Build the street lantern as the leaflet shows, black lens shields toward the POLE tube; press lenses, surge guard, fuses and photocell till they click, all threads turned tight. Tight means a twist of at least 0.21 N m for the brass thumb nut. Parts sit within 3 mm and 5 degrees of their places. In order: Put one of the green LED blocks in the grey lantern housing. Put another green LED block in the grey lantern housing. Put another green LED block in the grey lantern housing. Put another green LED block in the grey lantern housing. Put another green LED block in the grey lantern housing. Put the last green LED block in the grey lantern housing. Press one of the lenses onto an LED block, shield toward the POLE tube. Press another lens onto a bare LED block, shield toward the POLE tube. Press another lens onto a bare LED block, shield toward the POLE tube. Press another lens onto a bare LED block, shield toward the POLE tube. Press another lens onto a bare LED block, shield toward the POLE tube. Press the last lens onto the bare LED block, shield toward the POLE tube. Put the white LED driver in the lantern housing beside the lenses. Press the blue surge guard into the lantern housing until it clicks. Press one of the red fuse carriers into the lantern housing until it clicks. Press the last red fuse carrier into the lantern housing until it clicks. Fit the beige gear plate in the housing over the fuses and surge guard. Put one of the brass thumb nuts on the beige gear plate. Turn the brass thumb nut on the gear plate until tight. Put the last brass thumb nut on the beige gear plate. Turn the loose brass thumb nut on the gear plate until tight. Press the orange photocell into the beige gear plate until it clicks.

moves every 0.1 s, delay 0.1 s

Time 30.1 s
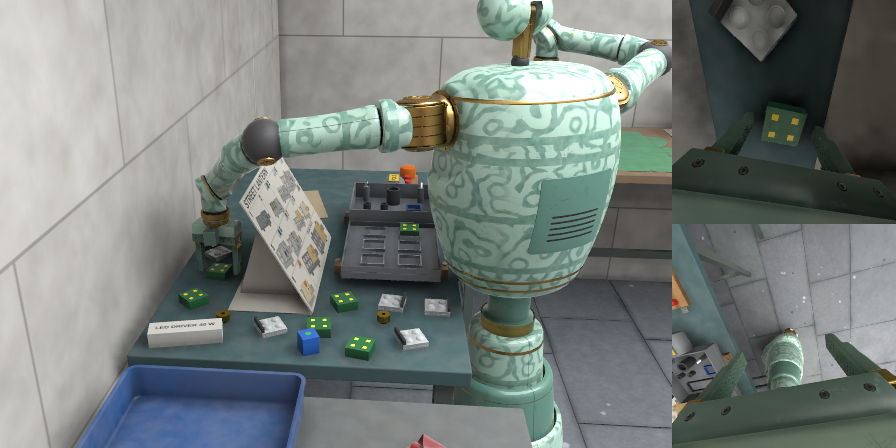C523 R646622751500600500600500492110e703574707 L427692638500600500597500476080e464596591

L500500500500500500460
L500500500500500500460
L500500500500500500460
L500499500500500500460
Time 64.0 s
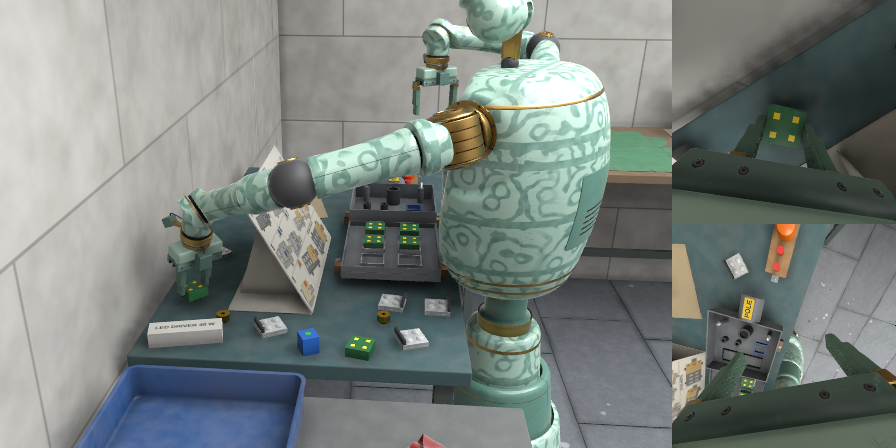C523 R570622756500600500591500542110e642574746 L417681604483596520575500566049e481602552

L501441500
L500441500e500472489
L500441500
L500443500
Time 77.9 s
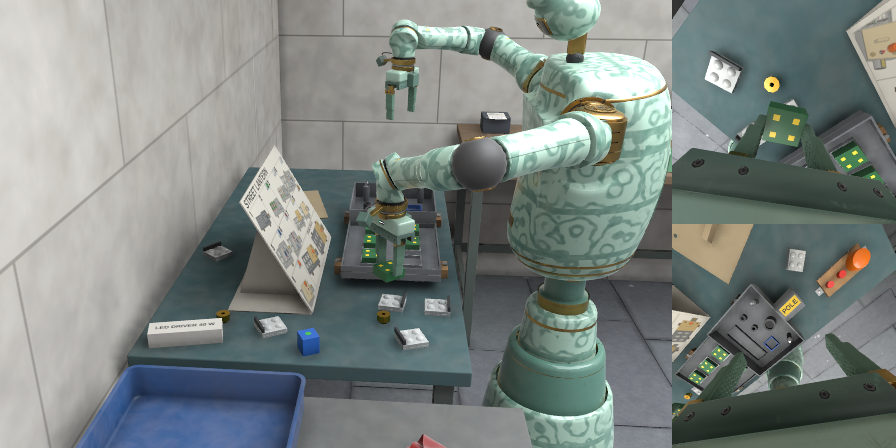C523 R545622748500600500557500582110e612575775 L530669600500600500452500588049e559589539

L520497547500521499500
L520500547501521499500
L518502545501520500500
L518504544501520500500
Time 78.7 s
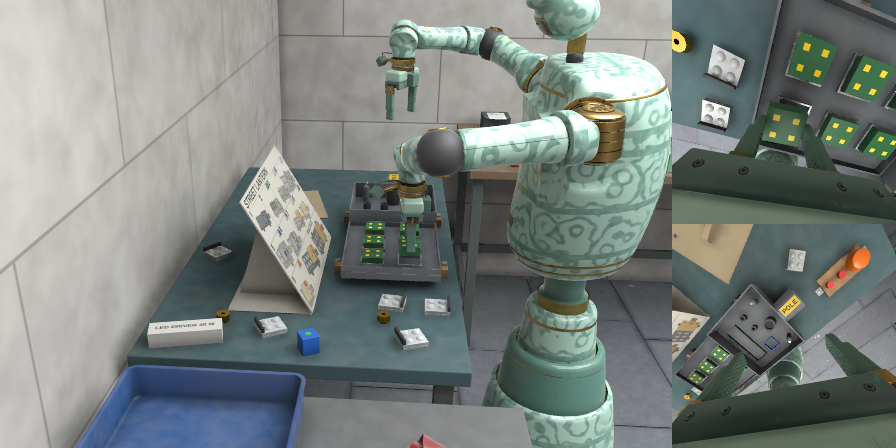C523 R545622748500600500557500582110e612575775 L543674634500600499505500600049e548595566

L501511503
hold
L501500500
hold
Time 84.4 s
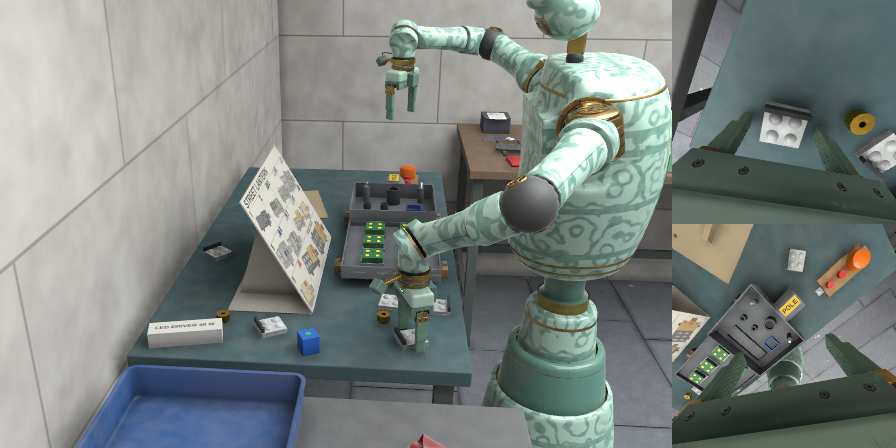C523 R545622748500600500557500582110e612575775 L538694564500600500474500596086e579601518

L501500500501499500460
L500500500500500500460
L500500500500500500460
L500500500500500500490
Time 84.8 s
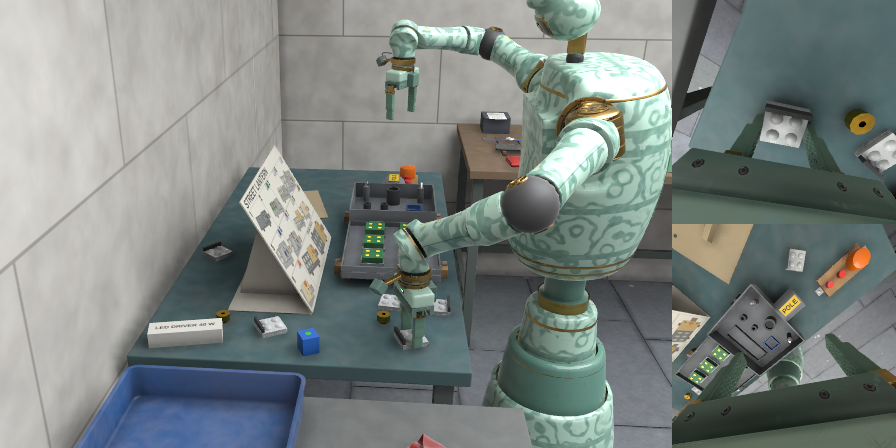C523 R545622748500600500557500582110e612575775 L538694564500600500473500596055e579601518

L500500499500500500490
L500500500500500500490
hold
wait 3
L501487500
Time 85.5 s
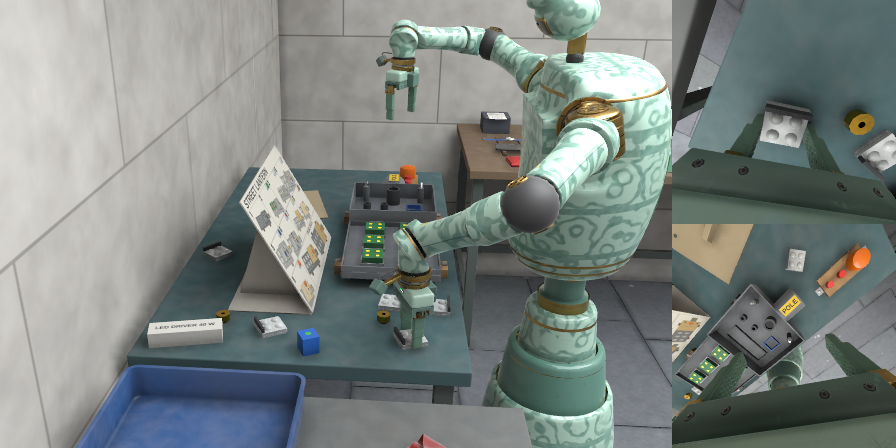C523 R545622748500600500557500582110e612575775 L538694564500600500473500596055e580601518

L501473500500501500500
L500467504500506500500e503484496
L501468510499511500500
L502474519499515500500
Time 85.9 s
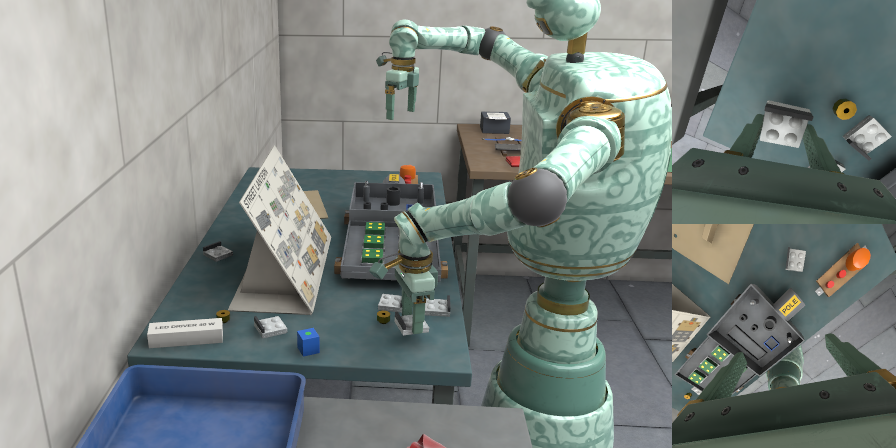C523 R545622748500600500557500582110e612574775 L538682566500600500481500598055e581595516

L503482526500518500500
L502486530500519500500
L503488531500519500500
L503490533500519500500
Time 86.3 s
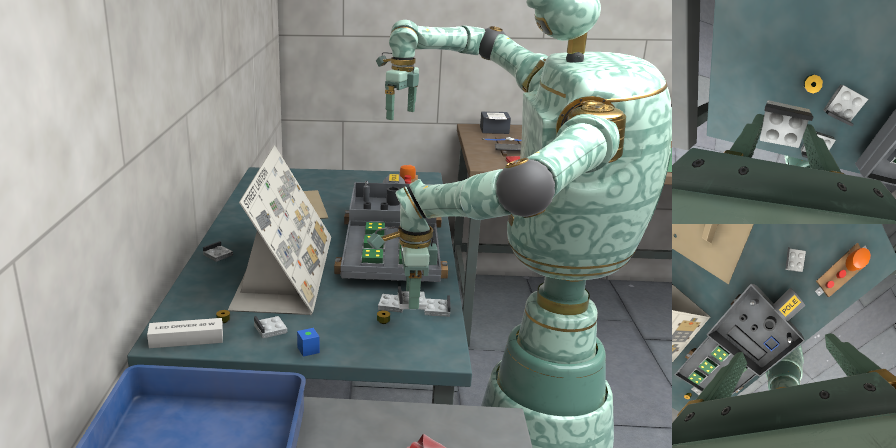C523 R545622748500600500557500582110e612574775 L539676578500600500507500600055e575594521

L503491534500519500500
L503492534501519499500
L503492534501519500500
L504493534500519500500
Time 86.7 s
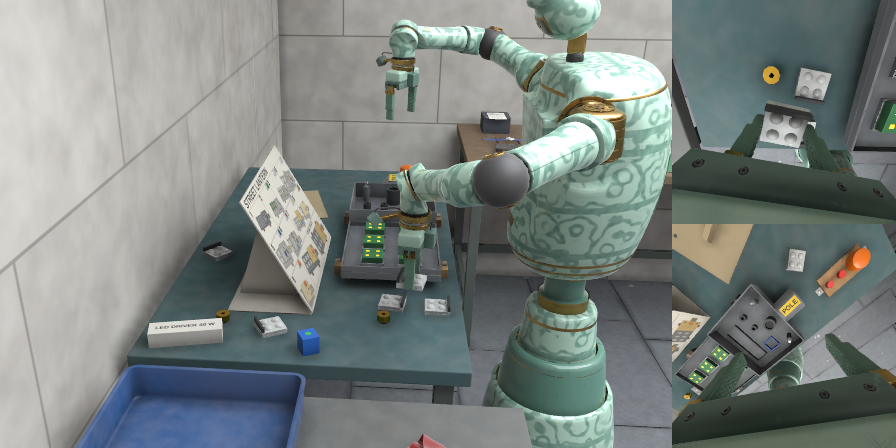C523 R545622748500600500557500582110e612574775 L540672592500600500534500594055e567593529

L504493535500519500500
L503494535500519500500
L503494536501519500500
L503495535501519500500
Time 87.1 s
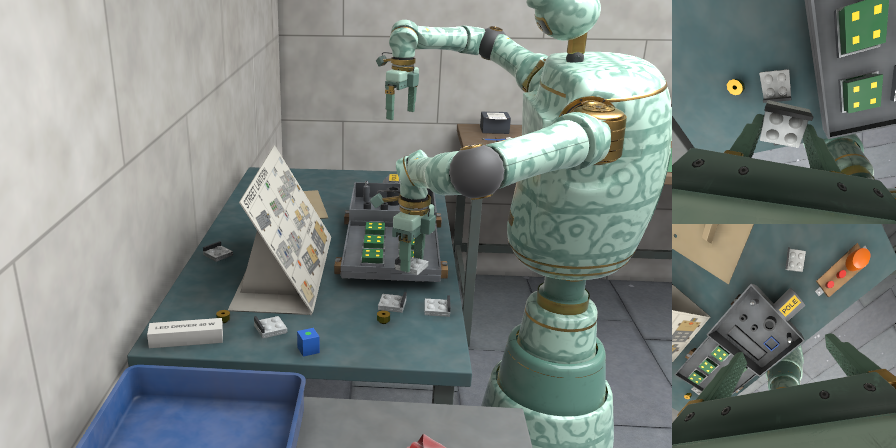C523 R545622748500600500557500582110e612574775 L541670607500600500558500581055e558593540

L504495535500519500500
L504496535500519500500
L503496536501519500500
L503497535501519500500
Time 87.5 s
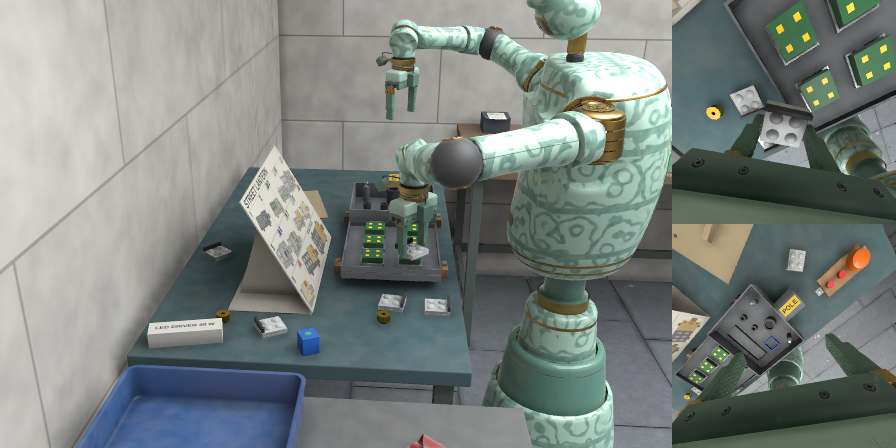C523 R545622748500600500557500582110e612574775 L542668621500600500579500562055e552594552

L503498534500519500500
L504499534500519500500
L503499534501520501500
L503500533501519501500
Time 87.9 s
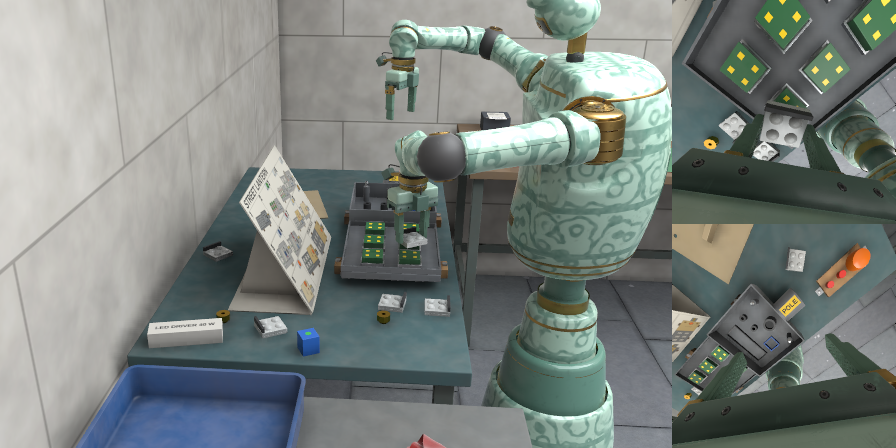C523 R545622748500600500557500582110e612574775 L544668636500600500593500538055e548595566

L503501533501519500500
L503503532500519500500
L503504531500519500500
L503507527501518501500
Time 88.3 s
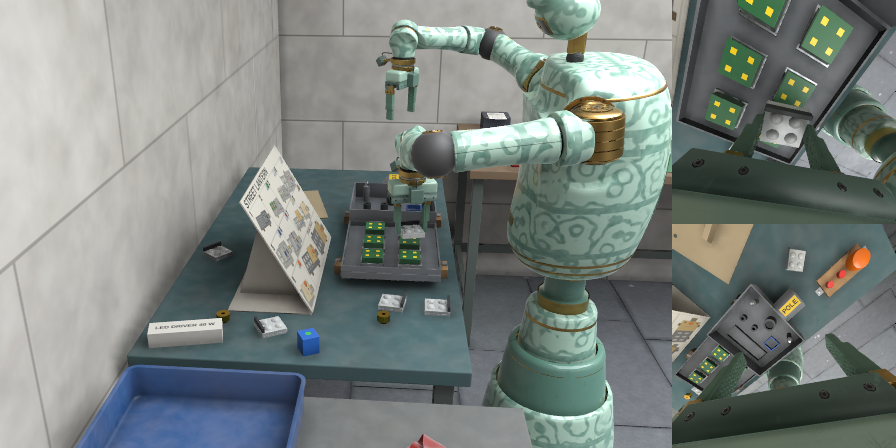C523 R545622748500600500557500582110e612574775 L544669649501600500599499511055e547598579

L502510522501517501500
L501513513501512500500
L501514506500507500500
L501509502
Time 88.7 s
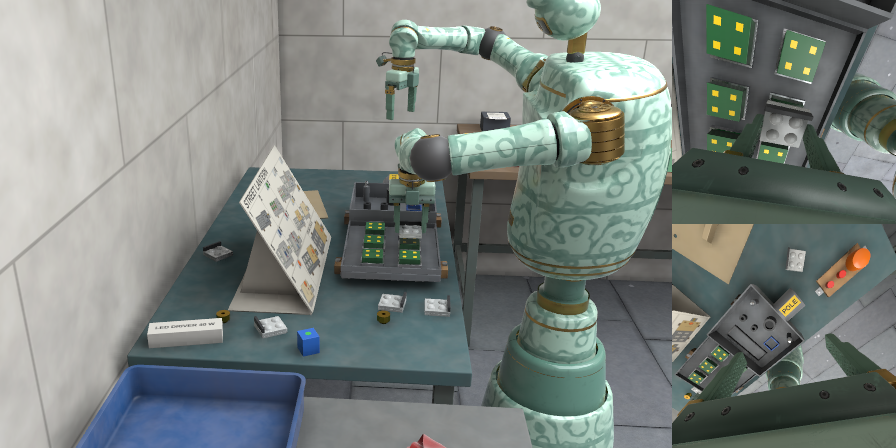C523 R545622748500600500557500582110e612574775 L545674656500600500600500493055e548603585

L501503500
hold
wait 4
L500502499
L499504499500499500500
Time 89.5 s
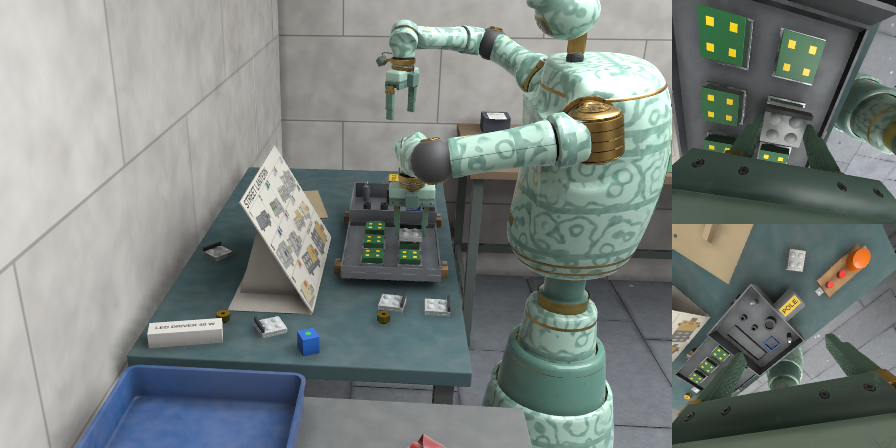C523 R545622748500600500557500582110e612574775 L545675656500600500600500492055e548604585

L499505499
L500505500
L501507500
L501508500
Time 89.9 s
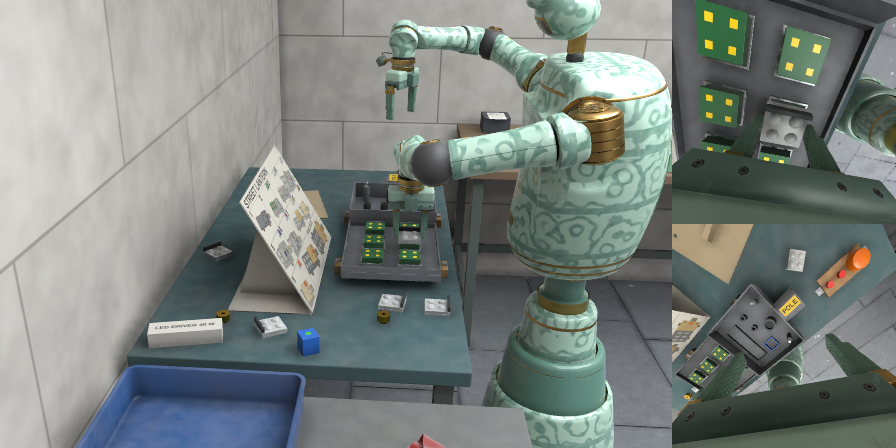C523 R545622748500600500557500582110e612574775 L545677656500600500600500493055e549606585

L501509500
L501512500
hold
hold
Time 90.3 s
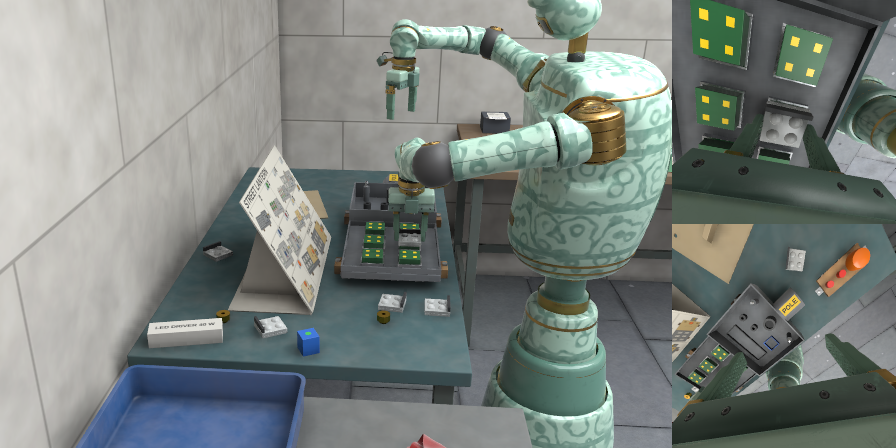C523 R545622748500600500557500582110e612574775 L545678656500600500600500493055e549606586

L500507499
L500503499
L500500499
L500498500
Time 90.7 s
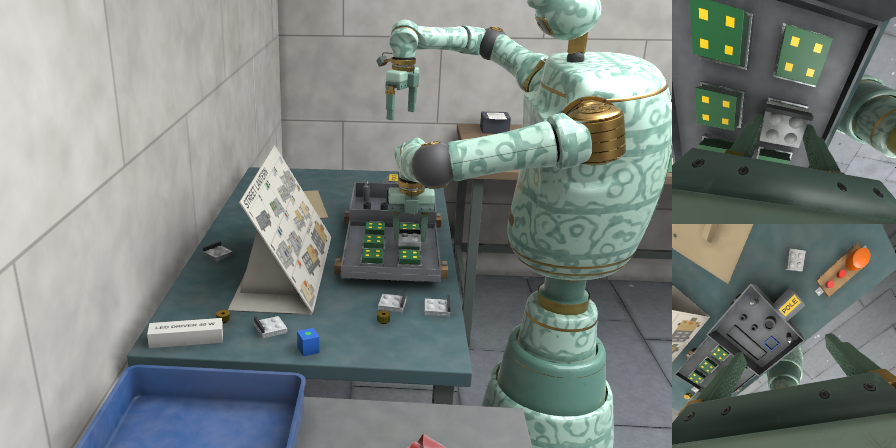C523 R545622748500600500557500582110e612574775 L545678656500600500600500493055e549606585

L500497500
hold
hold
L500497500500500500515
hold
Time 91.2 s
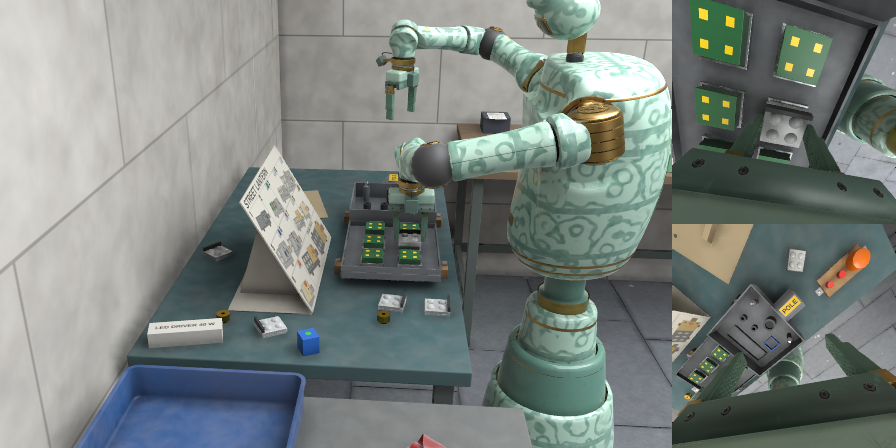C523 R545622748500600500557500582110e612574775 L545678656500600500600500493056e549606585

hold
hold
L501493498
L501481497
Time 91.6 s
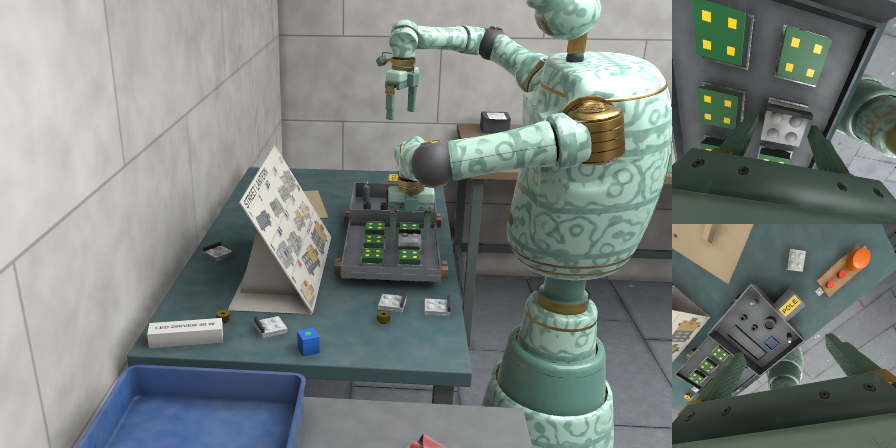C523 R545622748500600500557500582110e612574775 L545677655500600500600500493070e548605585

L503476486500501500516
L506483468
L509493452500501500500
L510502445
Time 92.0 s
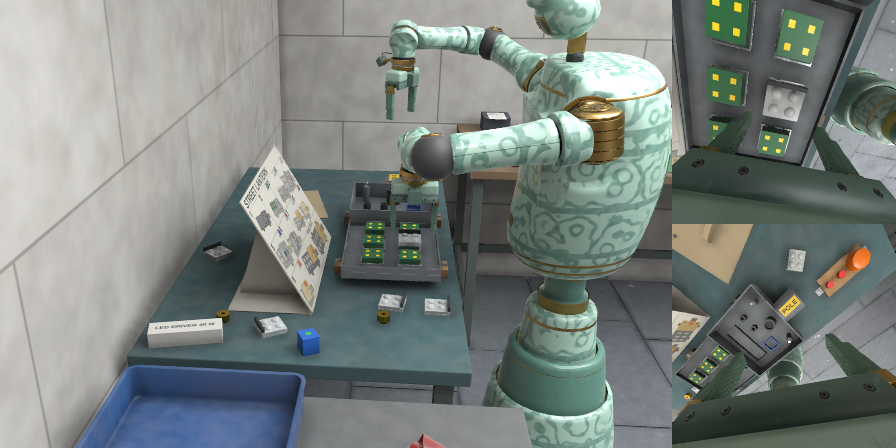C523 R545622748500600500557500582110e612574775 L547670644499600500600501492086e548599573

L511508444500501499500
L511512445
L511515445
L511516445499501500500
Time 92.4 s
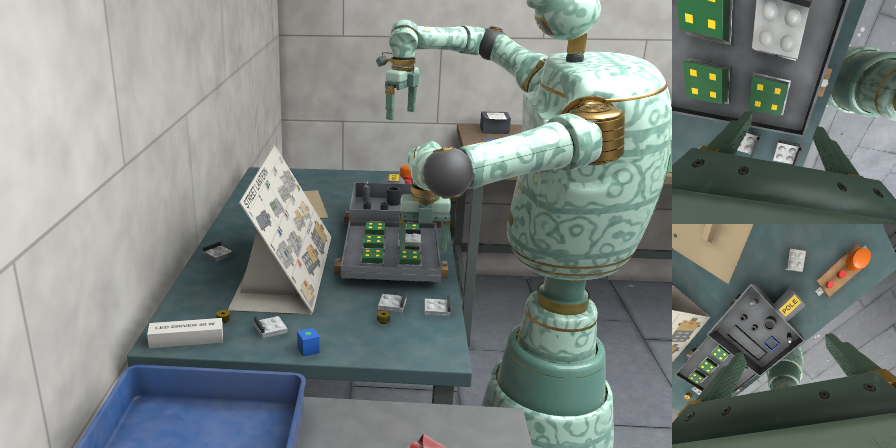C523 R545622748500600500557500582110e612574775 L551674622500600501600500491086e553601551

L510517447499502500500
L509518451
L508517459
L506514471
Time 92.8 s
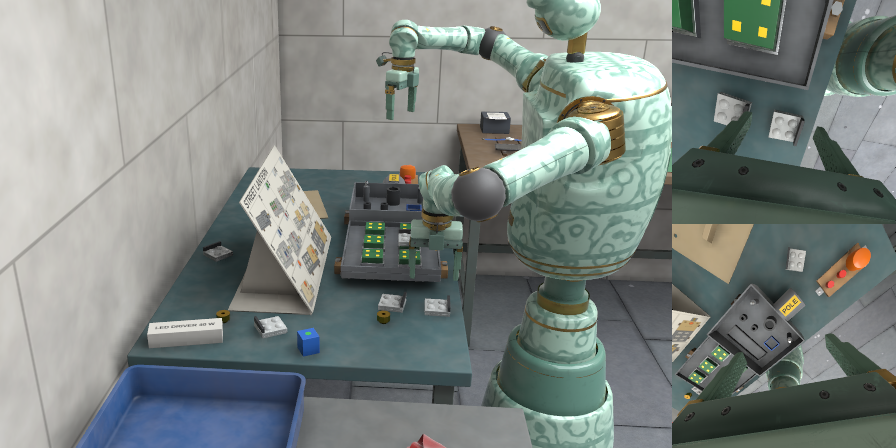C523 R545622748500600500557500582110e612574775 L555681601500600500599500489086e565604533

L503509483500500500500
hold
L501501498
hold
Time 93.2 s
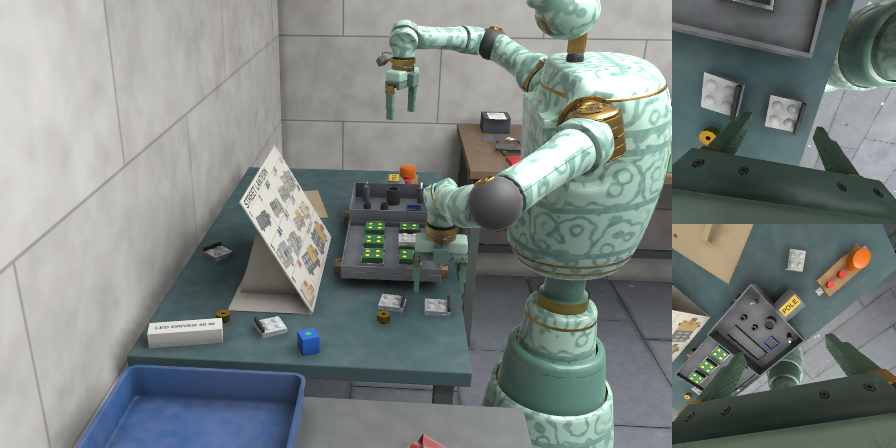C523 R545622748500600500557500582110e612574775 L556684597500600500599500489086e568605530

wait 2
L500508500
L500517500
L501521500
L501519500
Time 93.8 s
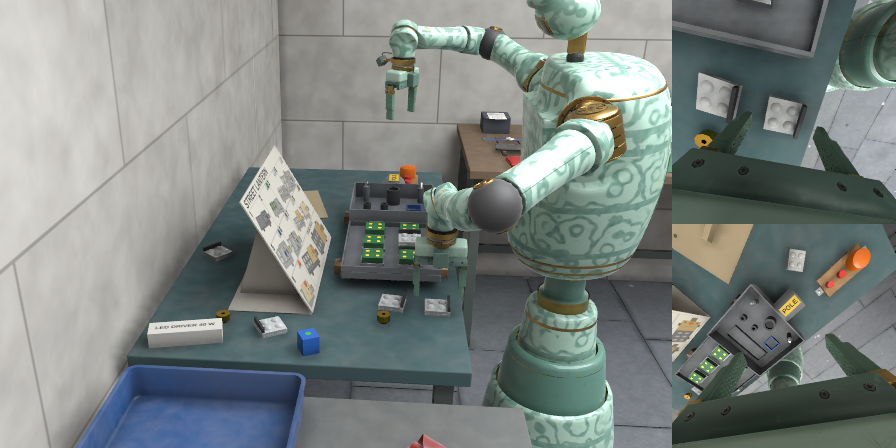C523 R545622748500600500557500582110e612574775 L556688597500600500599500489086e568608531

L501514500
L501510500
L500505500
hold
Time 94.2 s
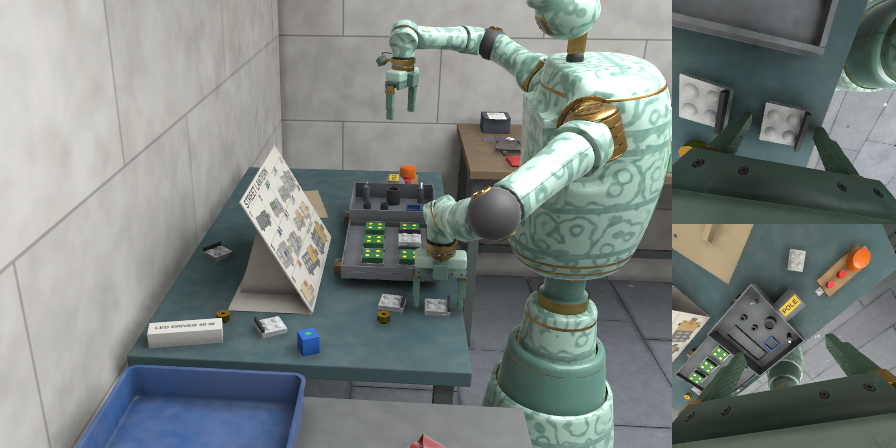C523 R545622748500600500557500582110e612574775 L556694597500600500599500489086e568611531

hold
L500499500500500500460
L500500499500500500460
L500500499500500500460
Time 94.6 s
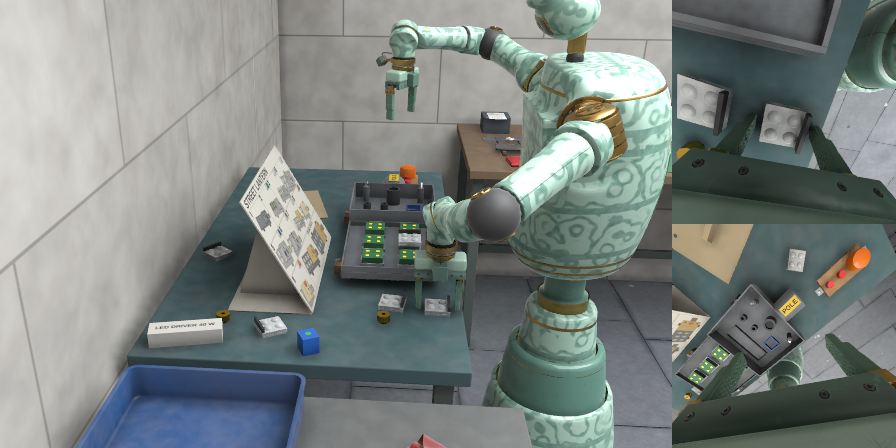C523 R545622748500600500557500582110e612574775 L556694597500600500599500489055e568611532

L501500500500500500490
L501500500500500500490
L501500500500500500490
hold
L500500500
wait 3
L500486500
L500472500
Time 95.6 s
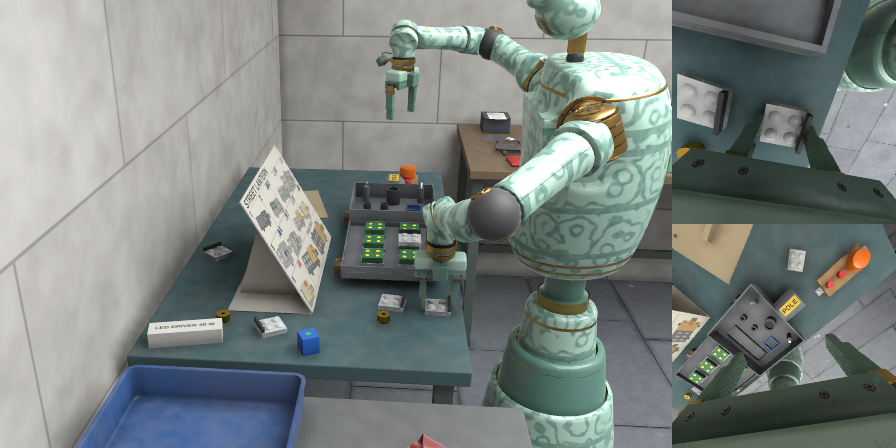C523 R545622748500600500557500582110e612574775 L556694597500600500599500489055e568610531

L499464503500495500500
L498466506500488500500
L497473511500483500500
L496480514500481500500
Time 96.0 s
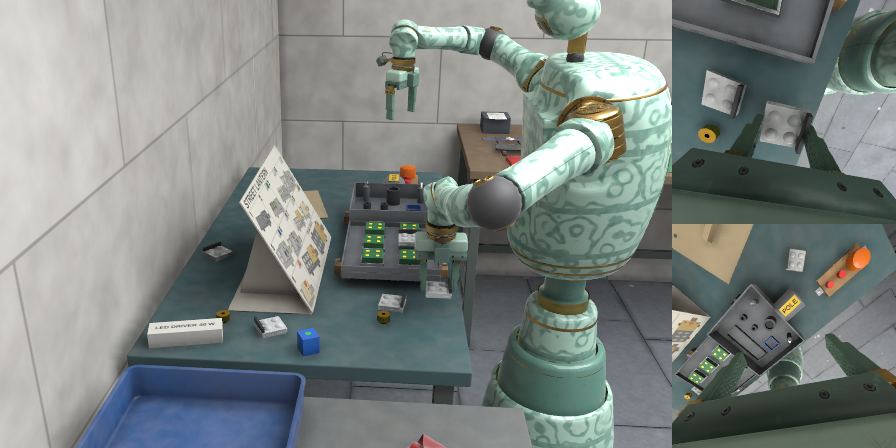C523 R545622748500600500557500582110e612574775 L555680599500600500600500500055e566603531

L495485516499480499500
L494488517500480499500
L494489518500480500500
L494490518500480500500
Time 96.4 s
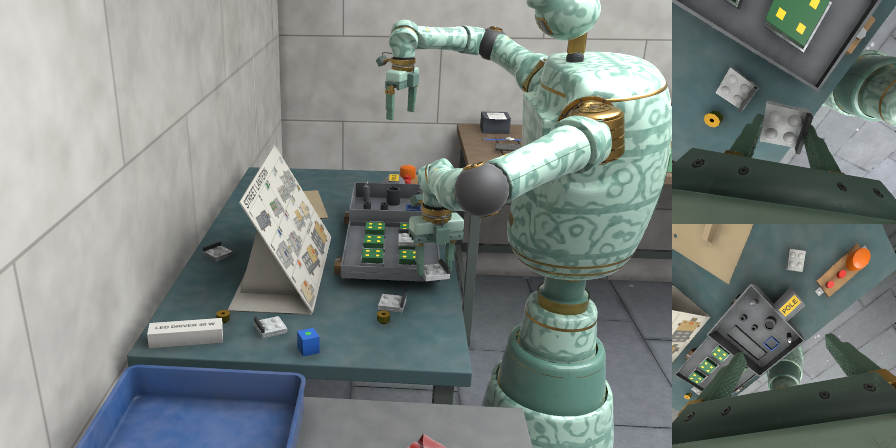C523 R545622748500600500557500582110e612574775 L553674606500600500596500528055e561600537

L494491518500480500500
L495492518500480500500
L494493518500479501500
L494494518500479500500
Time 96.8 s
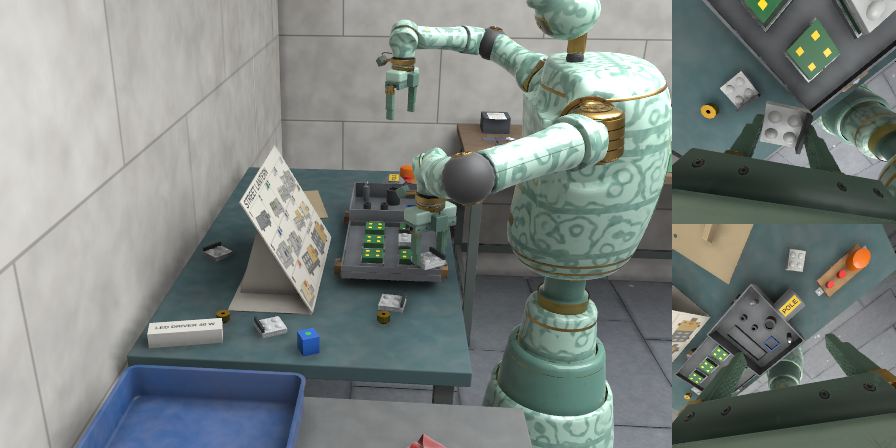C523 R545622748500600500557500582110e612574775 L550671613500600500584500555055e556597544

L494494518500480500500
L495495518500480500500
L495496518500480501500
L494497518501480500500
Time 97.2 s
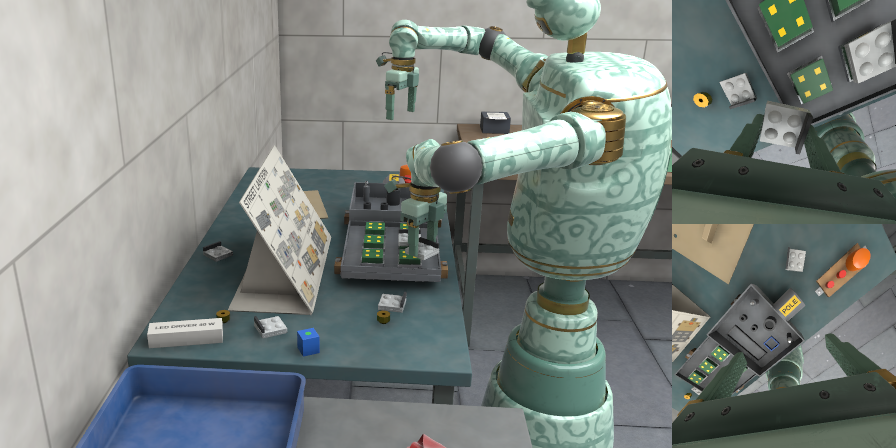C523 R545622748500600500557500582110e612574775 L548669621500600500563500577055e552594552

L494498518501480500500
L494500518500480500500
L495501517500480500500
L495503516500480500500
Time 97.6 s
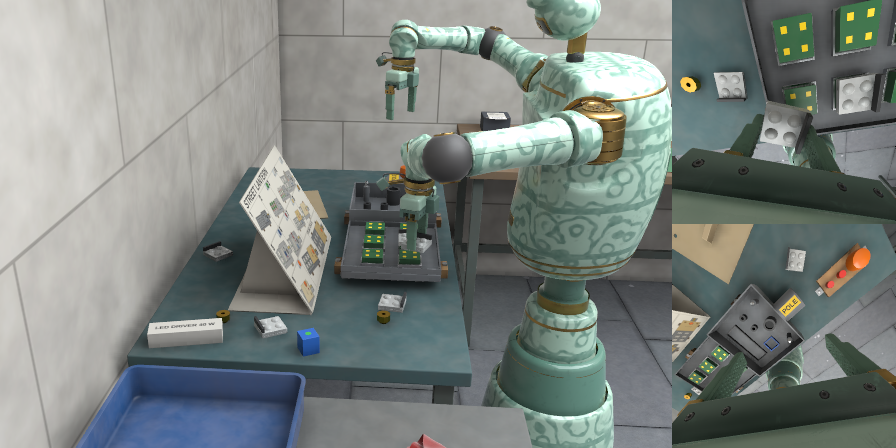C523 R545622748500600500557500582110e612574775 L545668628500600500539500592055e550593560

L496506515500480500500
L496510513500482501500
L498514508500487501500
L500515503501492500500
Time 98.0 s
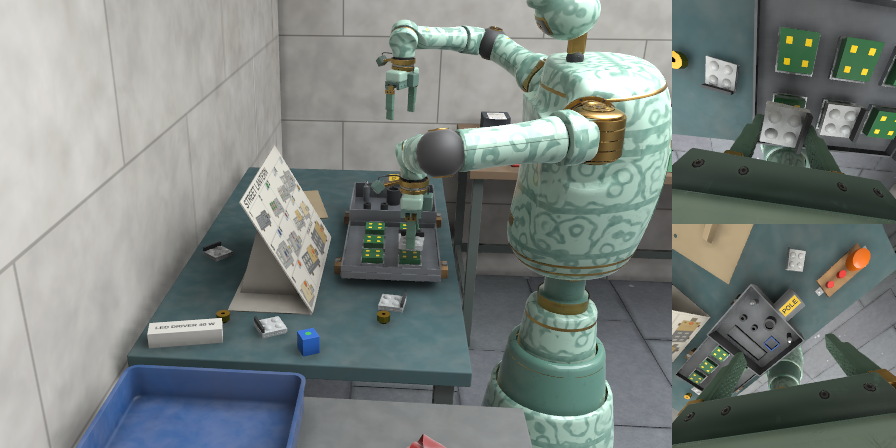C523 R545622748500600500557500582110e612574775 L543671634500600500513500599055e548594566

L500510500
hold
hold
hold
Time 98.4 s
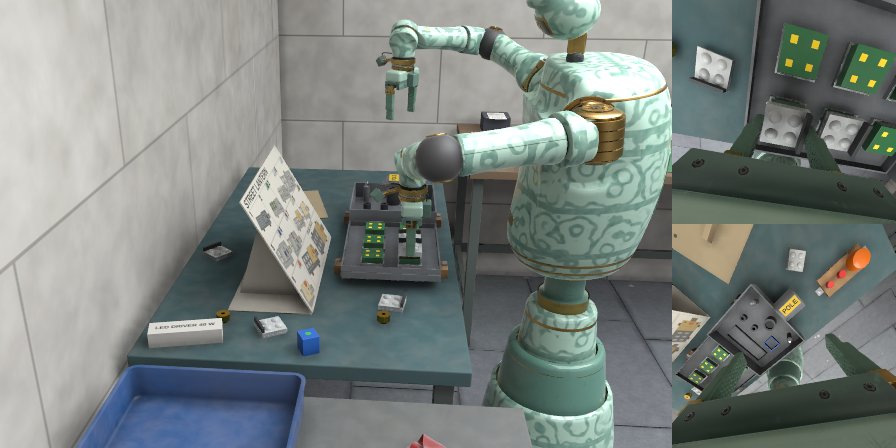C523 R545622748500600500557500582110e612574775 L543675634500600501508499600055e548596566

hold
hold
L501500500499500500500
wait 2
L500499500
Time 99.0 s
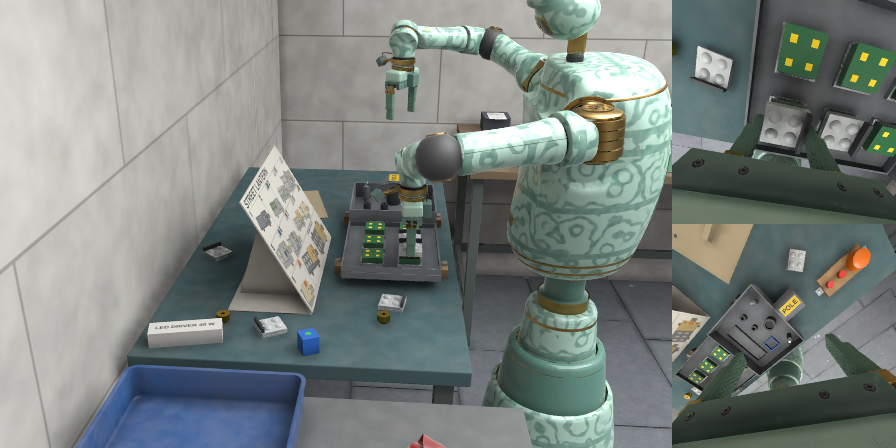C523 R545622748500600500557500582110e612574775 L543675634500600500508500600055e548596566

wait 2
L500502500500499501500
L500504500
L500505500
L500505500
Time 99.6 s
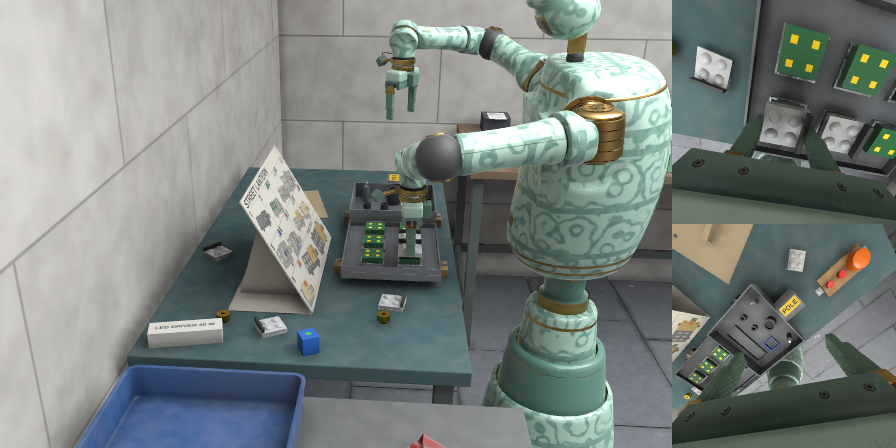C523 R545622748500600500557500582110e612574775 L543676634499600500507500600055e548597567

L501507500
L501508500
L500509499
L500512499
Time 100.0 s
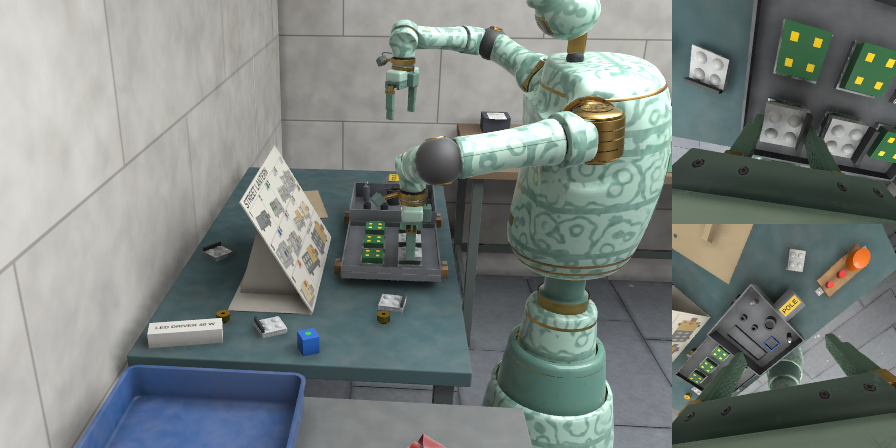C523 R545622748500600500557500582110e612574775 L543678635499600500507500600055e548598567

L500512499500500500500
hold
L500507499
L500503499
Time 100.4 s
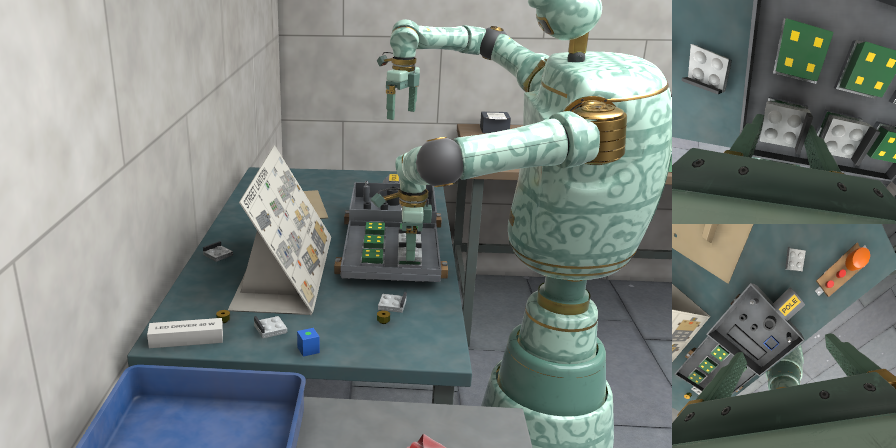C523 R545622748500600500557500582110e612574775 L543678635499600500507500600055e549599567

L500500499
L500498499
L500497499
hold
